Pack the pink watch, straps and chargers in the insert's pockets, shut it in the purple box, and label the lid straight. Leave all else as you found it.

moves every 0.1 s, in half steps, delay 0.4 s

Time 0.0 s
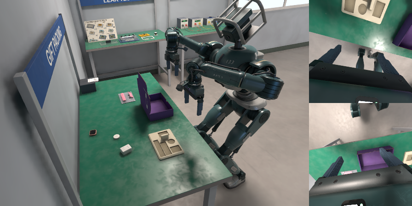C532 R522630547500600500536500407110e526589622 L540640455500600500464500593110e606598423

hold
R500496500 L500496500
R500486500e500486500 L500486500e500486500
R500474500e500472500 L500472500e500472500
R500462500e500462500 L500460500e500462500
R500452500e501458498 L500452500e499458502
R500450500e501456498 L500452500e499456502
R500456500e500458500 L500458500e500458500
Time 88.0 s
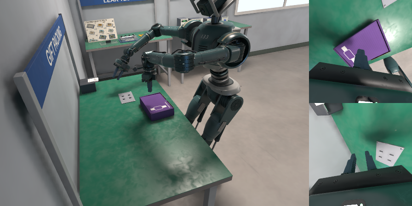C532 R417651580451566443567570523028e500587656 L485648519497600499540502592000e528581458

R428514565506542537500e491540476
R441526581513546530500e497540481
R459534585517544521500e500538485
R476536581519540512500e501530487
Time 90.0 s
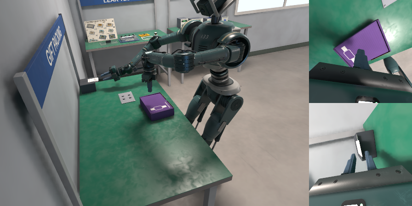C532 R387659606404525492524597508028e496608644 L485648519497600499540502592000e528581458

R459510500
R468508499500502500496
R480506500
R490502498
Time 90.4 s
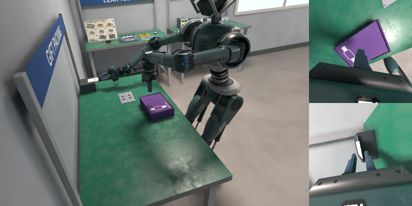C532 R383660606403525492524597508025e494609640 L485648519497600499540502592000e528581458

hold
hold
R500500500500500500497
hold
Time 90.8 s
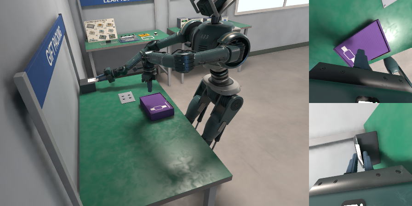C532 R376662606403525493524597508018e492613632 L485648519497600499540502592000e528581458

R500500500500500500497
hold
R500500500500500500497
hold
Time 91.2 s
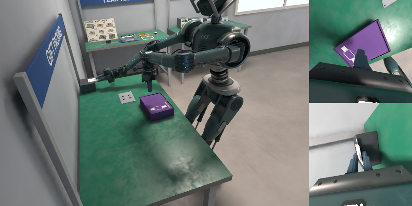C532 R375662605403525493524597508015e491613631 L485648519497600499540502592000e528581458

R500500500500500500497
hold
R502506501501498498497
hold
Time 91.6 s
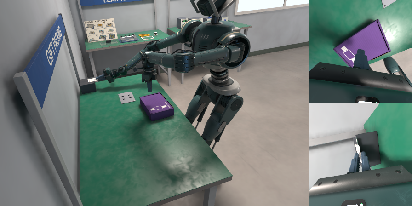C532 R375662605403525493524597508008e491613631 L485648519497600499540502592000e528581458

hold
hold
R504502502
R507496503
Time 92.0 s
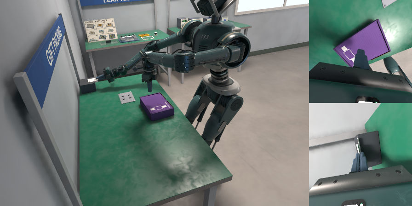C532 R375661606403524493524597508000e491613631 L485648519497600499540502592000e528581458

R510490502501500498500
R514482504
R515472505
R524464504
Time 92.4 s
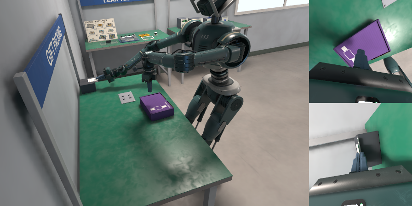C532 R375661606403524493524597508000e491613632 L485648519497600499540502592000e528581458

R553466484500498500500
R582478462e524468556
R595488447500498500500e522478544
R595492443500498500500e519488532
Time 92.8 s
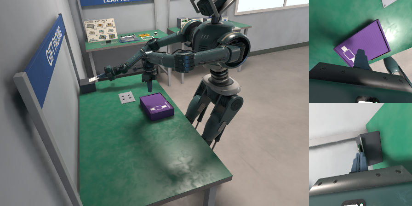C532 R378657606403525493524597508000e492609637 L485648519497600499540502592000e528581458

R594494440e512494518
R591496437499498502500
R590498434
R588500433
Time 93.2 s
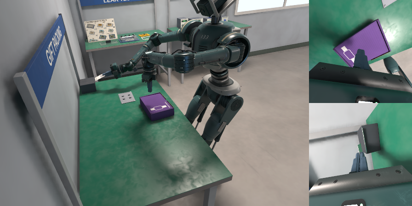C532 R394652600404525492525597509000e497603648 L485648519497600499540502592000e528581458

R587500431
R589502432500498500500e487516475
R587502431
R587500431
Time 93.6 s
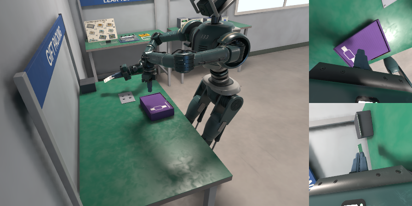C532 R414651587404525491524597509000e499603651 L485648519497600499540502592000e528581458

R587502431
R587504431e482536442
R587506431e484538432
R587504431e488542427
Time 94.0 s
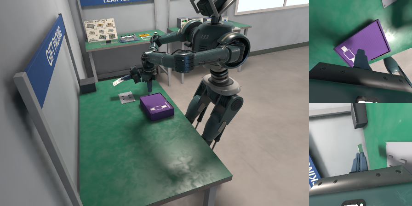C532 R433651572404525490524597509000e497607646 L485648519497600499540502592000e528581458

R584504432e495546421
R587506431500498500500e500546415
R587508431e507546409
R585508430e523558412
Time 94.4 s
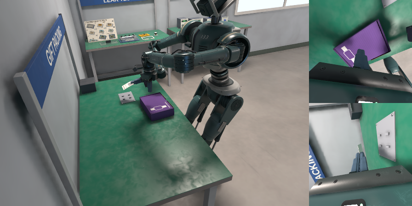C532 R453652557404525490524597510000e493615634 L485648519497600499540502592000e528581458

R585510430e543572421
R587512431e566584428
R588516433e584586438
R580518441e585572445
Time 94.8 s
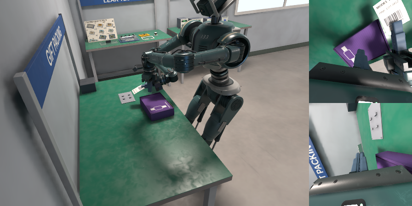C532 R472653542404525489524597510000e493625615 L485648519497600499540502592000e528581458

R550512461499498502500e554540467
R517504486
hold
hold
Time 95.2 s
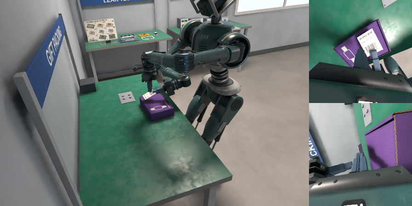C532 R490656527404526489525596510000e506642599 L485648519497600499540502592000e528581458

hold
hold
hold
hold
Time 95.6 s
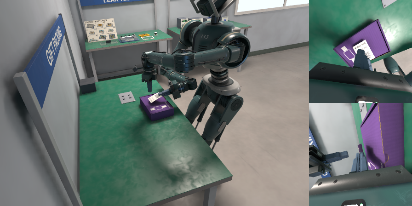C532 R497657523404525489524597510000e513647595 L485648519497600499540502592000e528581458

R499508502 L500518500
R498516504e515512511 L502538501
R501524503e526522516 L502546501
R504526502e532524516 L502544501
R506528502e529520513 L502544501
R506524502e524514510 L503542499
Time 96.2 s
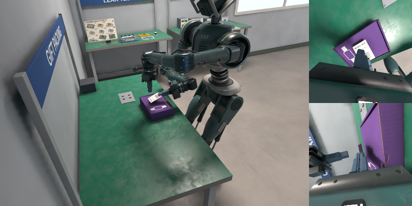C532 R497658523404525488524597509000e513647595 L485650519497600499540502592000e528581458

R504514502e513508506 L500538500
L500534500
L500526500
L498518499
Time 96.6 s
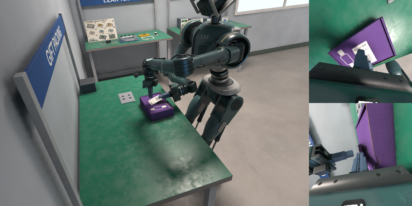C532 R497663523404525489524597510000e519652598 L485660519498600499540502592000e527587459

L500512500
L500510500
L500512500
hold
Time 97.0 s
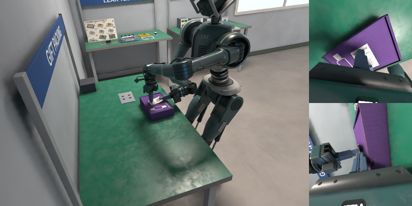C532 R498665523404525488524597509000e521653599 L485667519497600499540502592000e527591460

hold
R500498500501500498510e506504501
R500496500501500498509e510506502
R500496500500500500500e508504501
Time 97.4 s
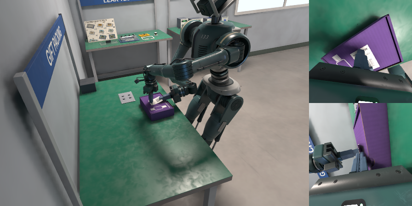C532 R498665523404525488524597509000e521653599 L485668519497600499540502592000e527591460

R504500502e508504501
R521494502e522512501
R533488510500500500522e536520507 L500508500
R515474537e539520541 L500498500
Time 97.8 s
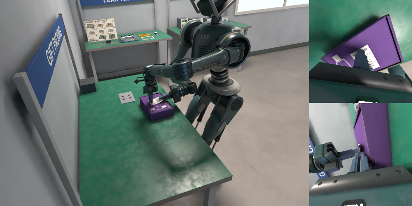C532 R497664523404525488524597509009e522653599 L485668519497600499540502592000e527591460

R482460566e535514576 L506490501
R469458582e536508594 L526488509
R466460588e537500597 L543496516e502488494
R464464587e517486592 L532508512
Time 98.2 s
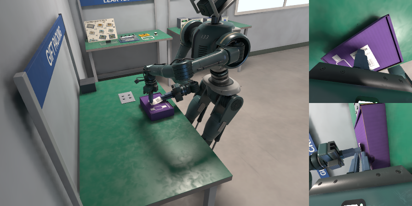C532 R502663524404525488524597509012e526656600 L485668519497600499540502592000e527592460

R467470582e494474585 L511514505
R480482550 L501512503
R493494517 L500502500
L500496500
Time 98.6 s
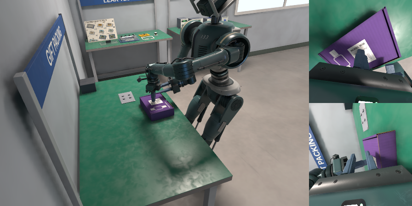C532 R497655541404526488525596509030e534658619 L490667521497600499540502592000e527590459

L504490502
L524490510
L541498516
L532508512
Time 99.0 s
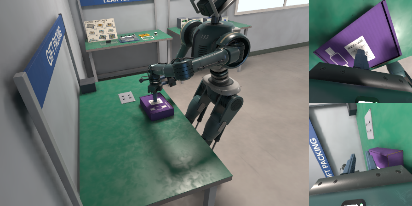C532 R492650552404525488524597509030e533654631 L492668522497600499540502592000e527590459

L513514506
L502512501
hold
hold
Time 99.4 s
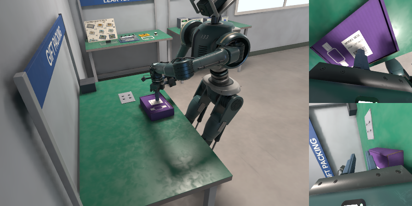C532 R492650552404525488524597509030e533654631 L496667524497600499540502592000e527590459

hold
hold
R499502502
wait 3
L501480498
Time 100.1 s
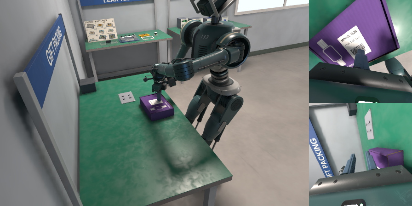C532 R492650552404525488524597509030e533654631 L498668524497600499540502592000e527591459

L503456493500500500540
L509442474500500500540
L519442452501500498540
L525444437500500500539e544460439
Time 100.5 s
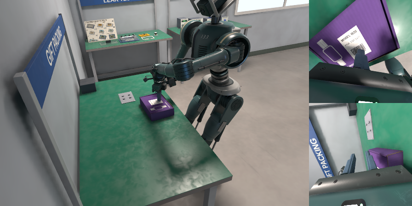C532 R492651552404525488524597509030e533654631 L498668524497600499540502592000e527591459

L528448431e550460439
L528446429
L528446429501500498500
L528448429
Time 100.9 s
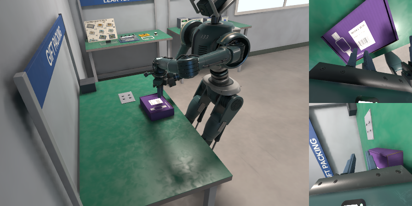C532 R492651552404525488524597509030e533654631 L501656517497600499540502592025e531585452

L527452433
L518470460
hold
hold
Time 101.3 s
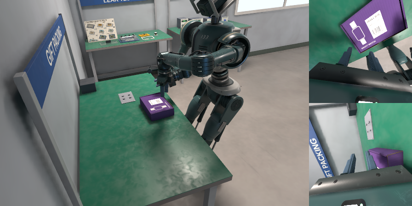C532 R492651552404525488524597509030e533654631 L507644501497600499540502592050e544577439

hold
hold
hold
hold
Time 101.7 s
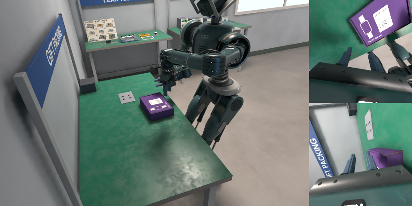C532 R492651552404525488524597509030e533654631 L510639494497600499540502592050e553575432

hold
hold
hold
hold
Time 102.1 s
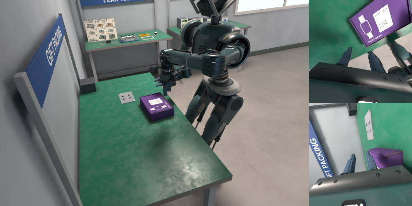C532 R492651552404525488524597509030e533654631 L510639494497600499540502592050e553575432

hold
hold
hold
hold
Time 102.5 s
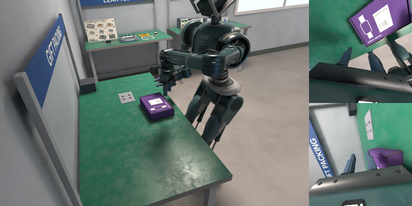C532 R492651552404525488524597509030e533654631 L510639494497600499540502592050e553575432

done
